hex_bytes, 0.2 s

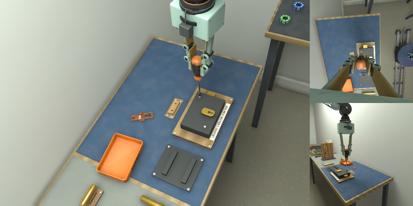R 37 769 669, 0 100 1, 77 1 -64, 32. Camera 990, -11 82 57, 99 13 0

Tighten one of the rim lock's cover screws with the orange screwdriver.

7FE7FA81E7FE7FE553FFC
